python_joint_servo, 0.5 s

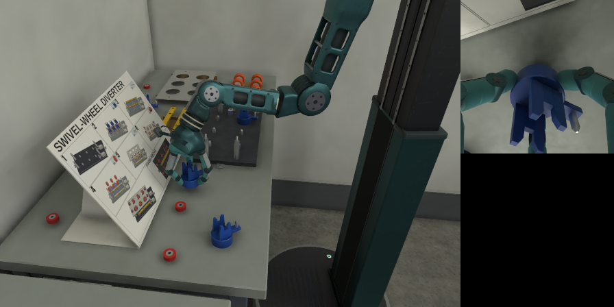R joints -8 7 95 18 -66 152, 476 89 41, 0 0 -100, -82 -57 0, 43, tips 0 -30 152, 25 15 152, -26 15 152. Torso joints 811. Base. Camera 377 877 632, -1 -84 -55, -100 1 1
arm.servo_j([-0.145, 0.129, 1.656, 0.316, -1.160, 2.646])
arm.gripper.move(0.043)
arm.move_thumb(0.000, -0.030, 0.152)
arm.move_index(0.025, 0.015, 0.152)
arm.move_middle(-0.026, 0.015, 0.152)
torso.move(0.811)
base.move(0.000, 0.000, 0.000)

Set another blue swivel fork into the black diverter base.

arm.servo_j([-0.007, 0.066, 2.057, 0.256, -1.466, 2.800])
arm.gripper.move(0.028)
arm.move_thumb(0.000, -0.011, 0.144)
arm.move_index(0.001, 0.001, 0.139)
arm.move_middle(0.000, 0.000, 0.139)
